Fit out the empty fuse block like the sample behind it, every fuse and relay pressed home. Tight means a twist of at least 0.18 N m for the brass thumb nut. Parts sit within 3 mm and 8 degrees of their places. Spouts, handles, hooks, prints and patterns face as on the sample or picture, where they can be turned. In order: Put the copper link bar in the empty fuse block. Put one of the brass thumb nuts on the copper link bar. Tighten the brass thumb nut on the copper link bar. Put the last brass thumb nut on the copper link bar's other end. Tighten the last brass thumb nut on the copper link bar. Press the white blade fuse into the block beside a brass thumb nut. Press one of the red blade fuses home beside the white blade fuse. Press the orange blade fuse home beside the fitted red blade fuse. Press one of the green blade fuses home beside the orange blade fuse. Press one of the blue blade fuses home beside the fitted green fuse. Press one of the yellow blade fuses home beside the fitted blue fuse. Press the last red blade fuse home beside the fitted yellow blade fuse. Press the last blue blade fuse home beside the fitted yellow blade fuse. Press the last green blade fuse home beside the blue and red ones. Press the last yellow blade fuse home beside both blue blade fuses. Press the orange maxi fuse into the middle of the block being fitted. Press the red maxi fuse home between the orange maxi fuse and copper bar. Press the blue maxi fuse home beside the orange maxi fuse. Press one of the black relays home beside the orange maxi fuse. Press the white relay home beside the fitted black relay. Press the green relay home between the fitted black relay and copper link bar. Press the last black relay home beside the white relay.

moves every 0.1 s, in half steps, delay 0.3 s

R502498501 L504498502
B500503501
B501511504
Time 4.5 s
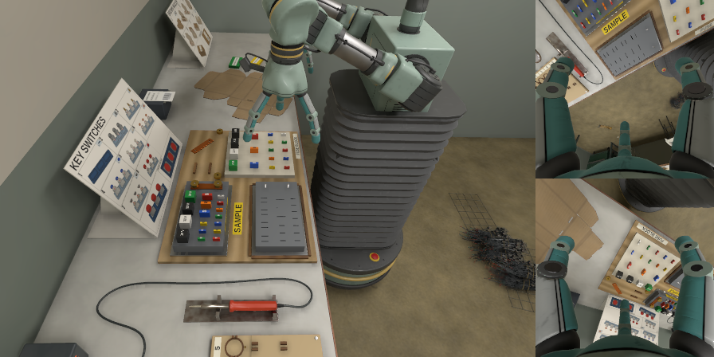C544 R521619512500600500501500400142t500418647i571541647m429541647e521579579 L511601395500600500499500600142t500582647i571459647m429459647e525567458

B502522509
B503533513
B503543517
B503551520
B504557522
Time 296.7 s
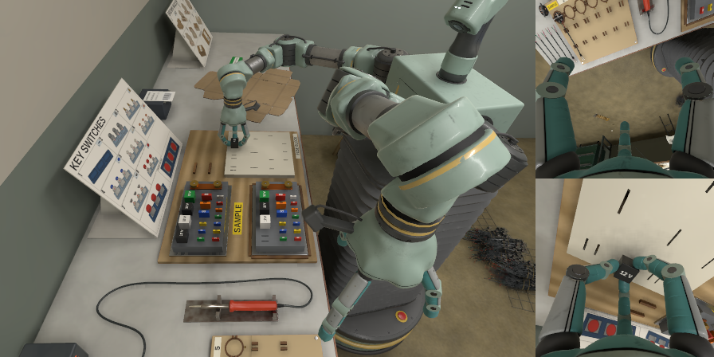C544 R476677478500600500503500400025t500482646i520510646m481510647e522616532 L537601301500600500479500598142t500582647i571459647m429459647e538568366

R522418427500438500500
R528428399500414500500
R535448376500396500500
R538470364500384500500
R540484359500378500500
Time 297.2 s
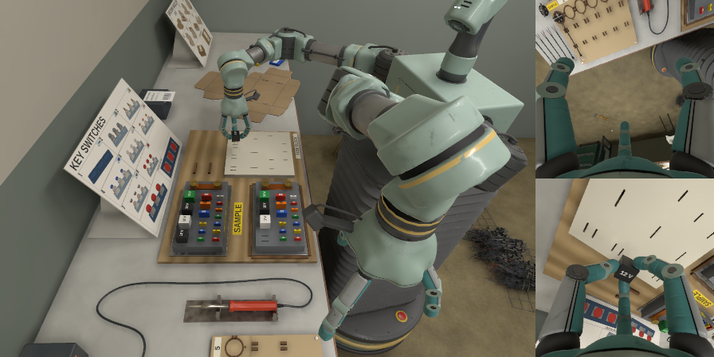C544 R479661468500600500534500406025t500482646i520510646m481510646e518607526 L537601301500600500479500598142t500582647i571459647m429459647e538568366

R542492359500376500500
R542496359500376500500t500506498i489496496m511496496
R542498359500376500500i487495495m513495495
R540498359500376500500t500507497i487495494m513495494
R540496359500376500500
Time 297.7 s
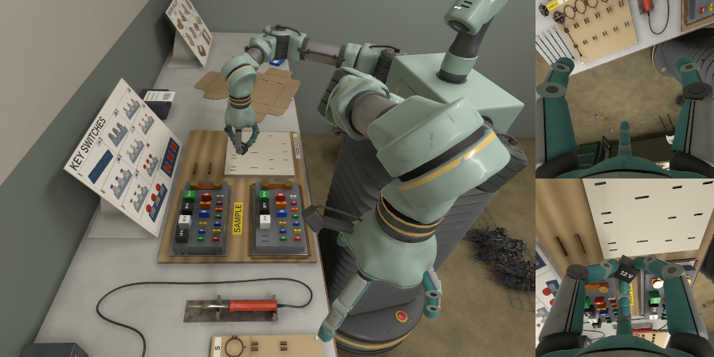C544 R486658441500600500591500459025t500482646i520510646m481510646e509600505 L537601301500600500479500598142t500582647i571459647m429459647e538568366

R542496359498378499500
R540496359498378499500
R541498361498376499500
R540504365499380502500
R537510372497386501500
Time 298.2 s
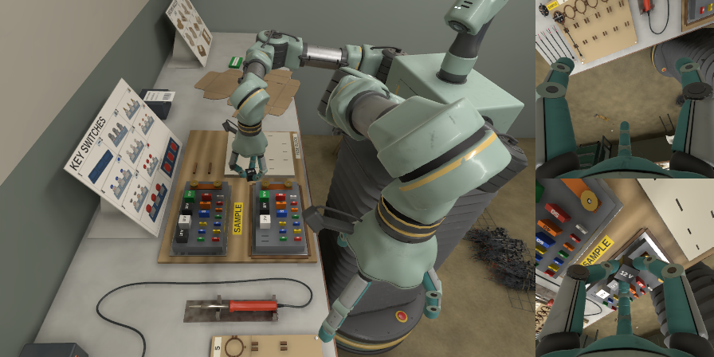C544 R495658407500600501584499555025t500483645i520510646m481510646e507595477 L537601301500600500479500598142t500582647i571459647m429459647e538568366

R534524389497400501500
R528538408498416499500
R523546431500436500500
R515544454499456502500
R509532473499474502500t500503499i490498497m510498497
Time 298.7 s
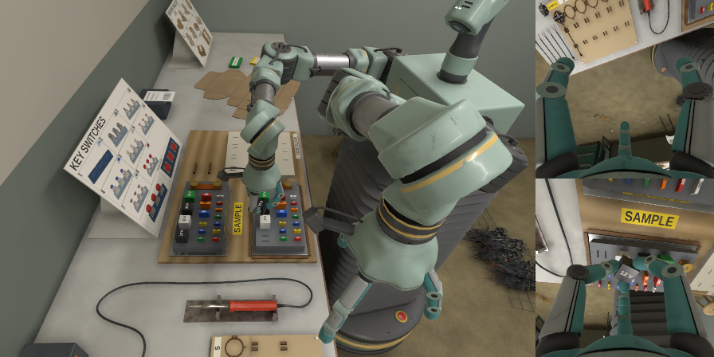C544 R502662381500600500519499598025t500483645i520510646m481510646e512595450 L537601300500600500479500598142t500582647i571459647m429459647e538568366

R505516489
hold
R501498503498498499500i490497496
Rm510497496
hold
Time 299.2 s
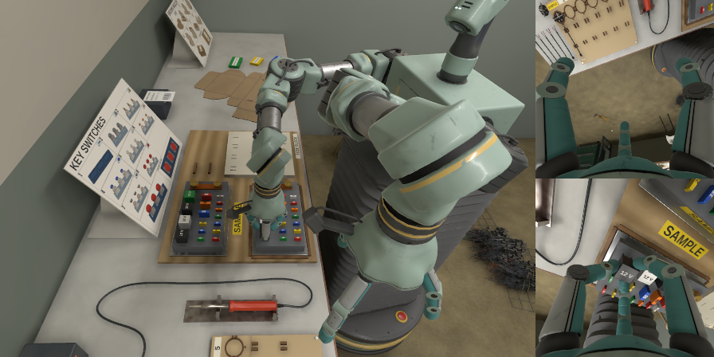C544 R504668374500600501498499600025t500483646i520511646m481510647e515599443 L537601301500600500479500598142t500582647i571459647m429459647e538568366

hold
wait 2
R502498505
R501498507m511498496
hold
hold
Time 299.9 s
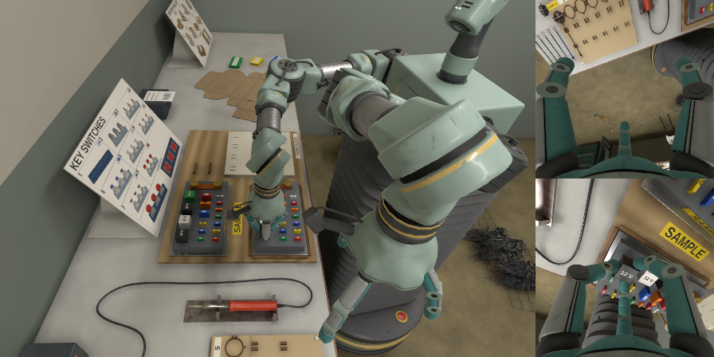C544 R504668374500600500497500600025t500483646i520511646m481511647e515599443 L537601300500600500479500598142t500582647i571459647m429459647e538568366

Ri489497496
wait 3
Rm511497496
hold
hold
R506500500
R507502499
R506506500
R504506502
R503508503
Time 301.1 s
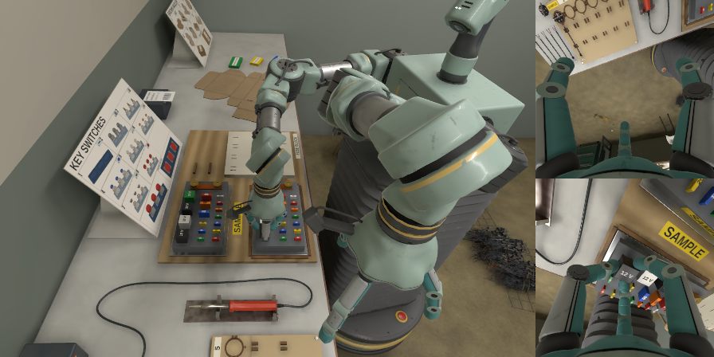C544 R504669374500600500497500600025t500483646i520511646m481511647e515599443 L537601300500600500479500598142t500582647i571459647m429459647e538568366

R503508503
Ri489498496
hold
Ri487497495m512496495
Rt500505498i486496494m513496494
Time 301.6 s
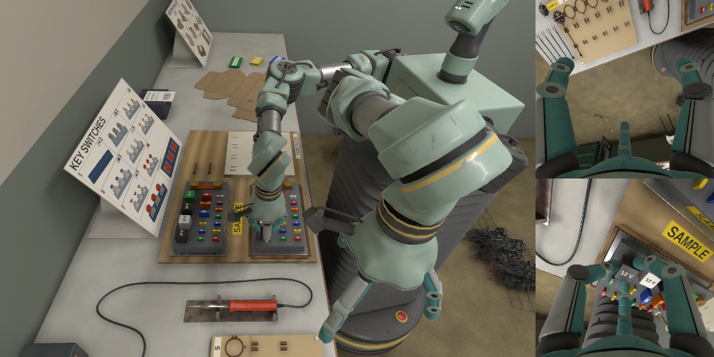C544 R505671374500600500497500600025t500483646i520511646m481511647e514601443 L537601301500600500479500598142t500582647i571459647m429459647e538568366

Ri485496494m514495494
Rt500506497i486496494
R501506503t500514493i476490487m524490487
R501518503t500524485i464483474m535483474
R503530503t500528482i460481468m540480467
R503538503t500526483
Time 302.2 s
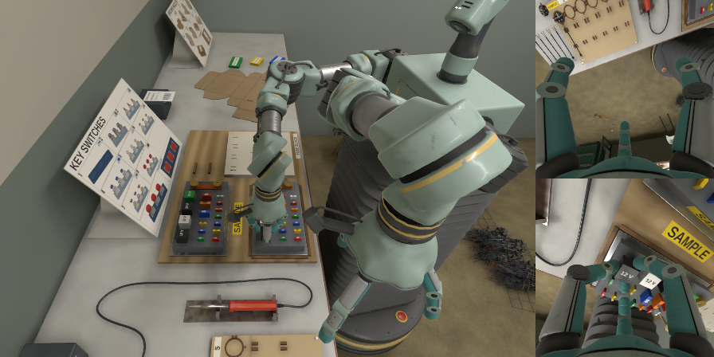C544 R505671374500600500497500600023t500484645i519511646m481510646e514601443 L537601301500600500479500598142t500582647i571459647m429459647e538568366

R503538503
Rt500526482i462479470m537479470
R503522503t500526483
R502500505e499508502
R502492505e498506504
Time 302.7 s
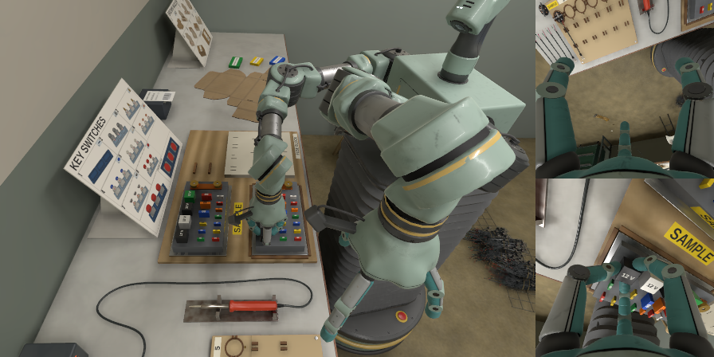C544 R505674374500600500497500600021t500486643i519510645m482510645e515603443 L537601301500600500479500598142t500582647i571459647m429459647e538568366

R502492505500500500500
hold
Rt500522486i467482477m533482477
R503494503t500520488i470484480m530484480
Rt500523485i467482476m533482476
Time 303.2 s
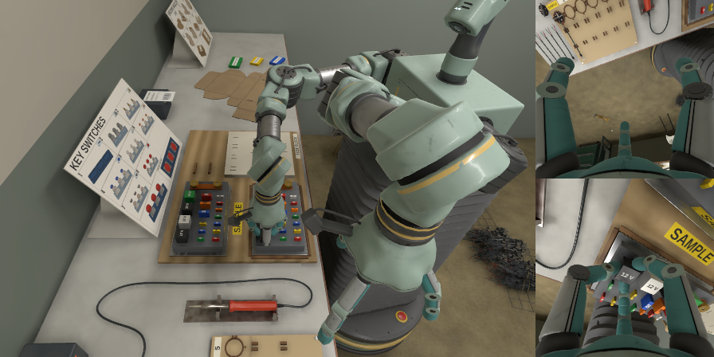C544 R505674374500600501497499600021t500485644i519510645m482509645e514603443 L537602300500600500479500598142t500582647i571459647m429459647e538568366

Rt500519489i472485482m528485482
R503496503t500507497i490495496m510494496
R503494503t500499500i501500500m499500500
R503474503t500498500i502501500m499501500
R503448503t500498500i502502500m498502500
R502426510t500497499i502502499m497502499
R504418517t500485501i510507500m489507500
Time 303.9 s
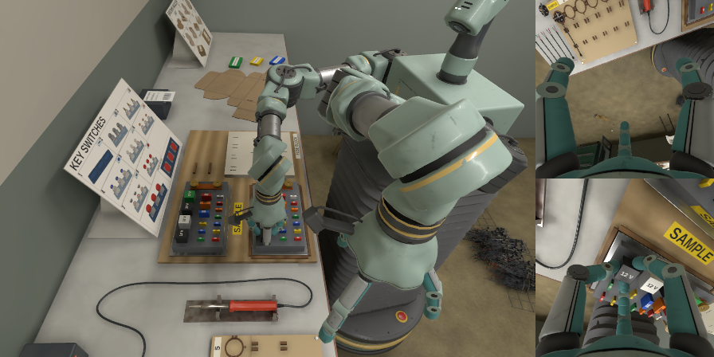C544 R505673374500600500497500600027t500482645i522510646m480510646e514603443 L537601301500600500479500598142t500582647i571459647m429459647e538568366

R505418530t500476502i517511501m482511501
R506416542t500473502i520513501m480513501
R508416553i513509501
R509416560t500490500i507505500
R510416563m497502500
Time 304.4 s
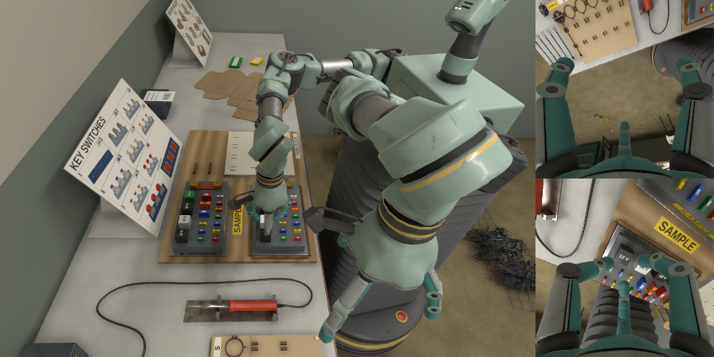C544 R505658377500600500497500600058t500464646i533518646m468518646e514591448 L537601300500600500479500598142t500582647i571459647m429459647e538568366

R510418559
R509424550
R507438540
R505462530
R504486521
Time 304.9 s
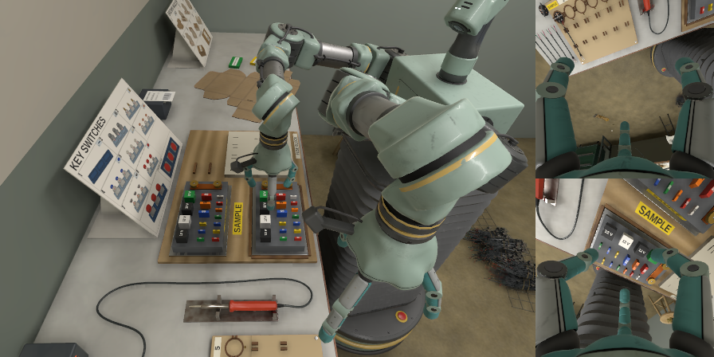C544 R506641389499600500497500600083t500450647i543525647m457525646e513579460 L537601301500600500479500598142t500582647i571459647m429459647e538568366

hold
hold
hold
hold
hold
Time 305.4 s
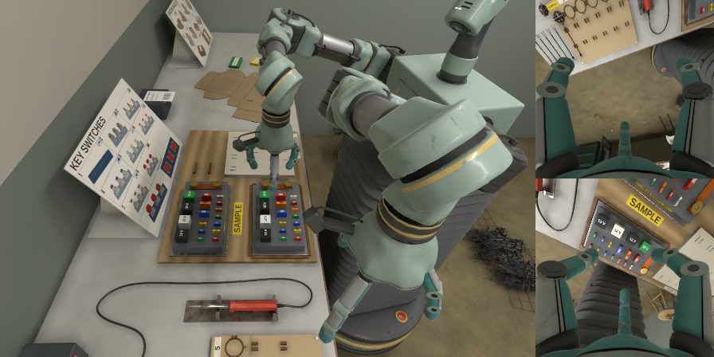C544 R507635394500600500497500600084t500450647i543525647m457525646e513576464 L537601301500600500479500598142t500582647i571459647m429459647e538568366

hold
hold
hold
hold
hold
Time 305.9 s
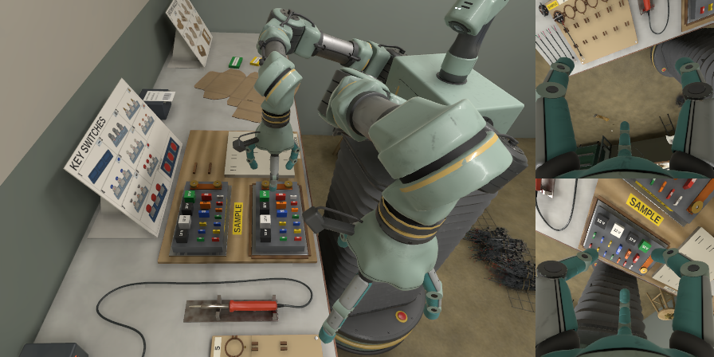C544 R507635394500600500497500600084t500450647i543525647m457525646e513576464 L537601300500600500479500598142t500582647i571459647m429459647e538568366

hold
hold
hold
hold
hold
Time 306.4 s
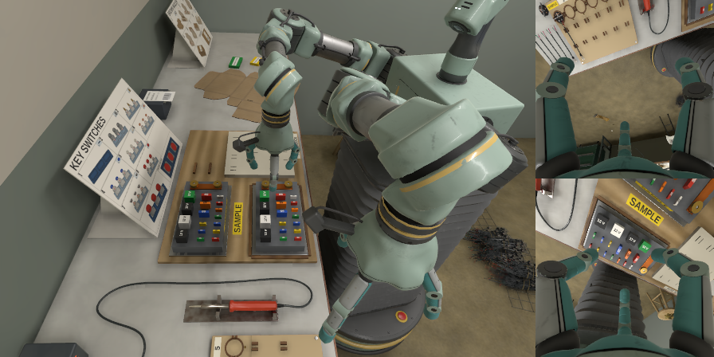C544 R507635394500600500497500600084t500450647i543525647m457525646e513576464 L537601300500600500479500598142t500582647i571459647m429459647e538568366

done
